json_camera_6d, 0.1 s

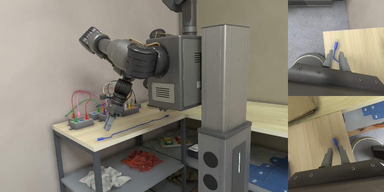R 117 82 1331, 39 80 46, 66 10 -74, 22. L -179 152 1030, -38 92 -3, -42 -14 90, 19. Base. Camera 380, -5 -98 -18
{"right": {"position": [0.117, 0.082, 1.331], "rotation": [0.643, -0.590, 0.489, 0.660, 0.103, -0.744], "gripper": 0.022}, "left": {"position": [-0.179, 0.152, 1.030], "rotation": [-0.824, -0.353, -0.444, -0.421, -0.144, 0.896], "gripper": 0.019}, "base": [0.000, 0.000, 0.000]}

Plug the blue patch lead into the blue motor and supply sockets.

{"right": {"position": [0.118, 0.085, 1.332], "rotation": [0.643, -0.594, 0.484, 0.659, 0.105, -0.745], "gripper": 0.022}, "left": {"position": [-0.178, 0.154, 1.030], "rotation": [-0.822, -0.353, -0.446, -0.423, -0.144, 0.895], "gripper": 0.019}, "base": [0.000, 0.000, 0.000]}
